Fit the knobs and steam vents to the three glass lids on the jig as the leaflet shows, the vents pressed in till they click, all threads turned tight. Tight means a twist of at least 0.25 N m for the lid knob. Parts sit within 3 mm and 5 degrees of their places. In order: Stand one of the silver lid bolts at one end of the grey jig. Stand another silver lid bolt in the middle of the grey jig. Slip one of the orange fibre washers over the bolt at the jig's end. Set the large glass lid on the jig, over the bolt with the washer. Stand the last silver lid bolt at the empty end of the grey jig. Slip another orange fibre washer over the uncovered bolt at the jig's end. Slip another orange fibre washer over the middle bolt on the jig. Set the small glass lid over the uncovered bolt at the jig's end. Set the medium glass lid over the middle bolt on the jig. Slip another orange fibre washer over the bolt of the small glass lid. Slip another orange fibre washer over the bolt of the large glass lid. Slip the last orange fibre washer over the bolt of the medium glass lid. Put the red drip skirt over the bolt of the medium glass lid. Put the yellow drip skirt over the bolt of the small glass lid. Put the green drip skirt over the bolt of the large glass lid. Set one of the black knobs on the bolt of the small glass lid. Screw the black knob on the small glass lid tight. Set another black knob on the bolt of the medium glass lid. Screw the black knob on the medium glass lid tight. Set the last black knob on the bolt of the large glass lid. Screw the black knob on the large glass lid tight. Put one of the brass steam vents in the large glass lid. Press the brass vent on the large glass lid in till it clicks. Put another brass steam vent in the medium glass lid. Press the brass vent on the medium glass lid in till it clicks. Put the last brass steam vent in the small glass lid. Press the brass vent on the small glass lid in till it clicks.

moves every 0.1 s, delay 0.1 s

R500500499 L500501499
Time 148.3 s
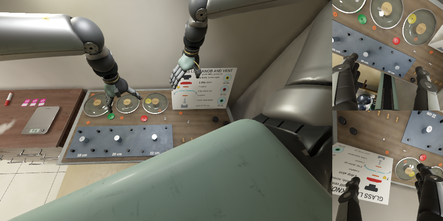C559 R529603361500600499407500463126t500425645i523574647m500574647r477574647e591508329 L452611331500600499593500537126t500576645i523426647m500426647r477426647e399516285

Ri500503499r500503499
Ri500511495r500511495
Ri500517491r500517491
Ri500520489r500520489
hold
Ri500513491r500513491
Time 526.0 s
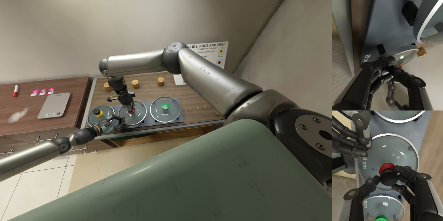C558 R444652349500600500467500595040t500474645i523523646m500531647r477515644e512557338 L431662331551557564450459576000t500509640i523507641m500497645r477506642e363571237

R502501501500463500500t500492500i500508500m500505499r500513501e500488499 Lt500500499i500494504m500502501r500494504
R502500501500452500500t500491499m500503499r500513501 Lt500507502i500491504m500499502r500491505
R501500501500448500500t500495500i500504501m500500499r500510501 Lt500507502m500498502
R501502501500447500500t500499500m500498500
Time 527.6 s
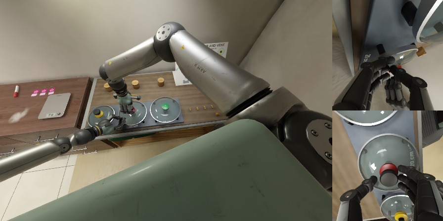C558 R443653351500600501506501400048t500467645i523531647m500532647r477531647e506543335 L431663331551557564450459576000t500514642i523506642m500497645r477500646e363571237

R500500499501448500500e500501500 L502504501t500481491i500502499m500509496r500509495
R501500498500448500500e499498499 Lt500478489i500504498m500511495r500511494
R501500498500448500500e499498499 Lt500485493i500501500m500508497r500506497
R501501498501447500500e500500500 Lt500493497i500497502m500505499r500499501
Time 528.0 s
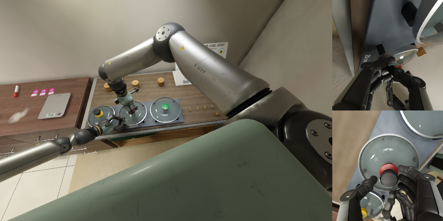C559 R443653350500600500575500433048t500467645i523531647m500532647r477531647e506543334 L431663331551558564450459576000t500509641i523508641m500497645r477506642e363571237

R502501498501446500500e500498500 Lt500500499i500493503m500502500r500494503
R502501499500447499500e499498500 Lt500507502i500491504m500499501r500491504
R502501499500448499500e498500498 Lt500507502i500492504m500498502r500492504
R502501499500448500500e501502500 Li500492504m500497502
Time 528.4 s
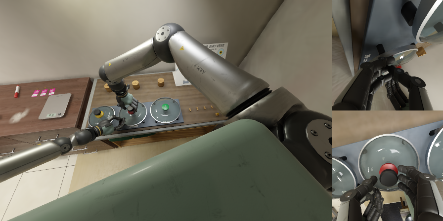C558 R443654350500600501600500508048t500467645i523531647m500532647r477531647e506543334 L431663331551557564450459576000t500510641i523506642m500497645r477504643e363571237

R502500500500447500500e503500503 L502503501m500497502
R503501499500448500500t500503500i500496500m500496500r500496500 Lt500491497i500497502m500503499r500504498
R503501499501448500500t500507500i500492500m500492500r500493500 Lt500481491i500502499m500509496r500510495
R502500499500460500500t500510500i500489500m500489500r500489500 Lt500478489i500504498m500511495r500511494
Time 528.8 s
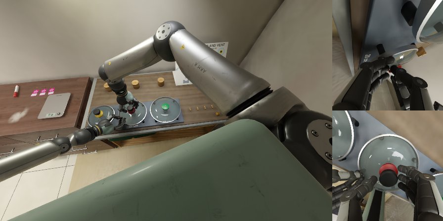C559 R443653349500600500565500576047t500467645i523531647m500531647r477531647e506542334 L431662331551558564450459576000t500514642i523506642m500497645r477499646e363571237

R501500500500482500500t500502500i500499500m500499500r500499500 Lt500485492i500501499m500509496r500507496
R501501499500496500500t500507498i500499499m500496498r500499499 Lt500493496i500498501m500506498r500499500
Rt500514495i500496498m500491497r500496498 Lt500501500i500494503m500502500r500494503
Rt500519493i500492497m500487496r500492497 Lt500507503i500491505m500499502r500491505
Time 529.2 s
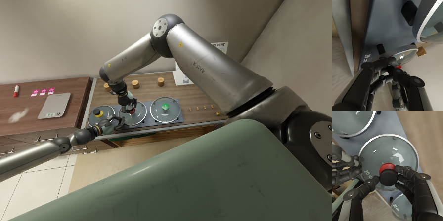C559 R444653349500600501534499594039t500472645i523525647m500529647r477525647e505538333 L431662331551557564450459576000t500508640i523508641m500496645r477508641e363571237

L502504501t500507502i500492504m500498502r500492504
Rt500519493i500490497m500480495r500491498
Rt500515496i500492499m500481496r500496500 Lt500502501r500498501
R501500501500501500500t500511497i500493499m500482496r500499501 L502503501t500491496i500498501m500504499r500504498
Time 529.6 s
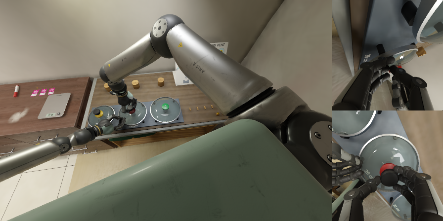C558 R444653349500600501534499594036t500477643i523522645m500530647r477517644e505539333 L431662332551557564450459576000t500514642i523506642m500497645r477500645e363571237

R501500501500504500500i500494499r500501501 Lt500481491i500502499m500509496r500510495
R501500500500507501500t500512496m500483496 Lt500478489i500504498m500511495r500511494
R501500500500515501500t500513496 Lt500485493i500501500m500508497r500506497
R500501500500533500500 L502503500t500494497i500497502m500505499r500498501
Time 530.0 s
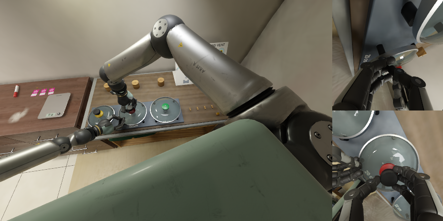C559 R444653349500600501539499592036t500476644i523521646m500529647r477516645e506539334 L431663331551558564450459576000t500509640i523508641m500497645r477506642e363571237

R500501501500547500500 Lt500501500i500493504m500502500r500493504
R500500501500552501500 Lt500507503i500491505m500498502r500490505
R500501501500553501500 Lt500507503
R500501502500554501500 Lt500505502
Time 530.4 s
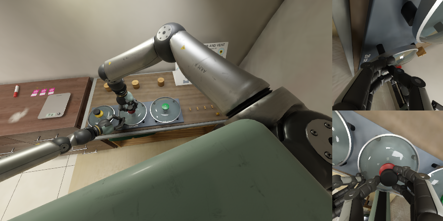C558 R443653349500600501585500552036t500476644i523521646m500529647r477516645e507544335 L431662331551557564450459576000t500511641i523506642m500497645r477503644e363571237

R500501502500553500500t500515495i500494498r500499499 Lt500502500i500493503m500498501r500499500
R501501502499553500500t500513496i500495498m500484496r500500499 L502504501t500490496i500498501m500504499r500505498
R501501501500553501500m500483496 Lt500481490i500502498m500509496r500510495
R502501502500554501500m500484496e502508502 Lt500478489i500503498m500511495r500511494
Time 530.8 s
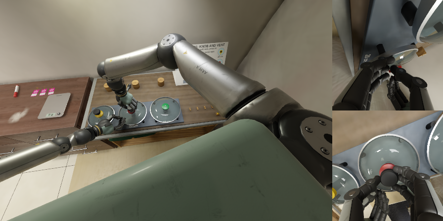C558 R443653350500600500597500475036t500476644i523521646m500529647r477516644e509551336 L431662331551557564450459576000t500514642i523506642m500497645r477500645e363571237

R502501502500554500500 Lt500485493i500501500m500508497r500506497
R502501501500554500500t500515495i500494498m500483496r500499500e499502499 Lt500493497i500497502m500505499r500498501
R502501501500553501500t500517494i500493498m500482495r500498500e500496501 Lt500501500i500493504m500502500r500493504
R502501502500553501500t500519493i500492498m500480495r500496500 Lt500507502i500491504m500498502r500490505
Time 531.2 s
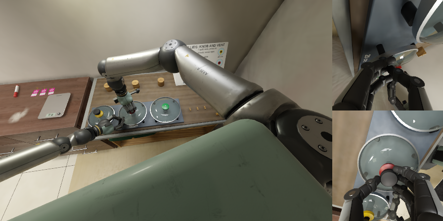C558 R443653350501600500548500412036t500476644i523521645m500529647r477516644e510554336 L431663332551557564450459576000t500508641i523508642m500497645r477508641e363571237

R503500502500554501500r500497499e503499501 Lt500507502
R503500501500554501500t500517494i500493498m500481495r500498499e502494501
R503501501500554500500t500519493i500491497m500480494 Lt500502500r500499500
R503501500500553500500e501501500 Lt500490496i500498502m500504499r500505498
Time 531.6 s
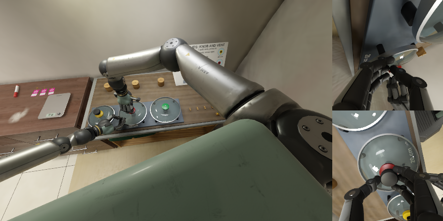C558 R443653351500600500470500405036t500476644i523521646m500529647r477515644e510554337 L431663331551557564450459576000t500514643i523506642m500497645r477499646e363571237

R503500500500554500500t500517494i500492498m500481495e501497500 Lt500480490i500503499m500509496r500510495
R503500500500554500500t500519493m500480495e501498500 Lt500478489i500504498m500511495r500511494
R503501499500553501500e502499502 Lt500486493i500501500m500508497r500506497
R503501499501553501500e500497502 Lt500494497i500497502m500505499r500498501
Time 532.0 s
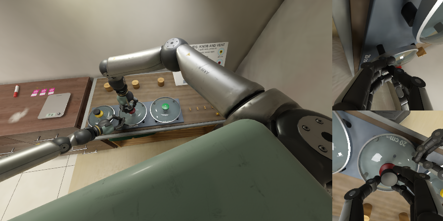C559 R444653351500600500411500455036t500476644i523521646m500529647r477515644e511554337 L431663331551557564450459576000t500508640i523508641m500497645r477507642e363571237

R502500499500553500500t500516494m500481495e501500499 Lt500501500i500493504m500502500r500493504
R502500499500553500500t500518493i500491497m500479494e500500499 Lt500507503i500491505m500498502r500490505
R501501499500554500500t500515495i500493498m500481495r500501500e498498499 Lt500507502i500492504m500497502
R501501499500554501500t500512496i500494499m500483496r500502501e498501501
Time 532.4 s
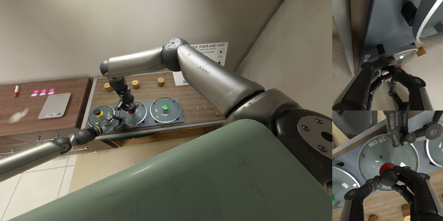C558 R444653350500600501406500533036t500476644i523521646m500530647r477515644e512554338 L431663331551557564450459576000t500511641i523507642m500497645r477503644e363571237

R501500499500548501500t500515495i500493498m500481495r500501500 Lt500502500i500492503m500498501
R501501500500528500500t500516494r500499500 Lt500490496i500497501m500504499r500505498
Rt500512496i500495498m500484496r500501500 Lt500480491i500502499m500509496r500510495
Rt500514495m500483495r500499500 Lt500478489i500504498m500511495r500511494
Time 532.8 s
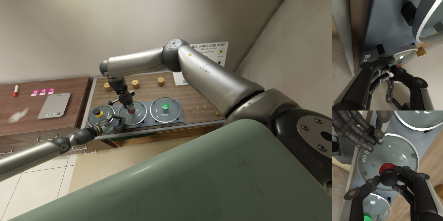C559 R444653350500600501444500583036t500476644i523520646m500529647r477515644e512555338 L431662331551558564450459576000t500514642i523506642m500497645r477499646e363571237

Rt500517494i500493498m500482495 Lt500486493i500501500m500508497r500506497
R501501500500504501500t500520493i500492498m500480495r500497499 Lt500494497i500497502m500505499r500498501
R501501500500518501500 Lt500501500i500493503m500502500r500493503
R501501500500526500500t500521492i500491497m500479494r500496499 Lt500508503i500491505m500498502r500490505
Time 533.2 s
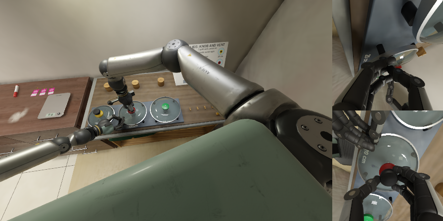C558 R444653350500600501447499585036t500476644i523520645m500529647r477515644e512556338 L431662332551557564450459576000t500508640i523508642m500496645r477508641e363571237

R501501500500518500500r500497499 Li500492504
hold
Lt500497498i500495502m500502500r500501499
Lt500485493i500500499m500507497r500507496
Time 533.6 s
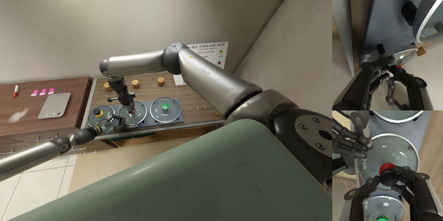C558 R444653349500600501470500595035t500476644i523520645m500529647r477514643e512558338 L431662332551557564450459576000t500514643i523506643m500497645r477499646e363571237

Lt500478489i500504498m500511495r500511494
Rt500513496i500494499m500487497r500499500 Lt500482491i500503499
Rt500502500i500499500m500498500r500499500 Lt500490495i500499501m500506498r500502499
R501501500500499500500t500499500i500501500m500501500r500501500 Lt500498499i500495503m500503500r500495503
